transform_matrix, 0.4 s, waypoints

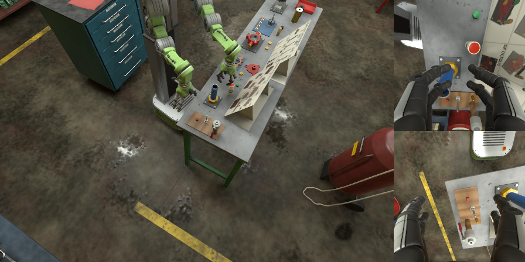R 434 -379 215, 0 0 -100, 0 100 0, 126, tips 18 -74 147, 18 74 147, -18 74 147, -18 -74 147. L 512 -74 181, -1 0 -100, 98 19 -1, 31, tips 19 24 147, 18 -23 147, -18 -23 146, -18 23 147. Base. Camera 942 -933 1261, -28 38 -88, 77 64 3
right matrix: -1.000 0.000 -0.002 0.434 0.000 1.000 0.001 -0.379 0.002 0.001 -1.000 0.215; gripper: 0.126; thumb: 0.018 -0.074 0.147; index: 0.018 0.074 0.147; middle: -0.018 0.074 0.147; ring: -0.018 -0.074 0.147
left matrix: -0.193 0.981 -0.006 0.512 0.981 0.193 -0.004 -0.074 -0.003 -0.006 -1.000 0.181; gripper: 0.031; thumb: 0.019 0.024 0.147; index: 0.018 -0.023 0.147; middle: -0.018 -0.023 0.146; ring: -0.018 0.023 0.147
base: 0.000 0.000 0.000

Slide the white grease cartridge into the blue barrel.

right matrix: -1.000 0.000 -0.002 0.434 0.000 1.000 0.001 -0.379 0.002 0.001 -1.000 0.214
left matrix: -0.193 0.981 -0.003 0.539 0.981 0.193 0.000 -0.020 0.000 -0.003 -1.000 0.136; gripper: 0.032; index: 0.018 -0.024 0.147; middle: -0.018 -0.024 0.147
